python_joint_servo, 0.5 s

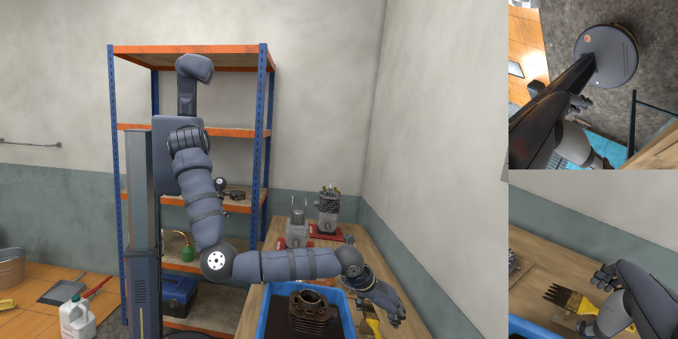R joints 14 35 4 78 43 -56 16, 584 -445 113, 13 32 -94, 93 -37 0, 62, tips 15 8 124, 21 85 125, 4 85 125, -12 86 122, -27 86 110. L joints -39 14 9 136 54 -102 136, 198 150 119, 26 -88 -40, 57 -20 80, 96, tips 15 12 123, 21 -106 124, 4 -106 125, -13 -107 122, -28 -104 102. Torso joints 827. Base. Camera 116 -969 602, 20 96 -18, 98 -19 5
right.servo_j([0.243, 0.612, 0.077, 1.370, 0.750, -0.984, 0.276])
right.gripper.move(0.062)
right.move_thumb(0.015, 0.008, 0.124)
right.move_index(0.021, 0.085, 0.125)
right.move_middle(0.004, 0.085, 0.125)
right.move_ring(-0.012, 0.086, 0.122)
right.move_little(-0.027, 0.086, 0.110)
left.servo_j([-0.673, 0.245, 0.159, 2.369, 0.938, -1.776, 2.371])
left.gripper.move(0.096)
left.move_thumb(0.015, 0.012, 0.123)
left.move_index(0.021, -0.106, 0.124)
left.move_middle(0.004, -0.106, 0.125)
left.move_ring(-0.013, -0.107, 0.122)
left.move_little(-0.028, -0.104, 0.102)
torso.move(0.827)
base.move(0.000, 0.000, 0.000)

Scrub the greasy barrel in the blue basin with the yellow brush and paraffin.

right.servo_j([0.246, 0.591, 0.065, 1.350, 0.725, -0.959, 0.283])
right.move_little(-0.028, 0.089, 0.109)
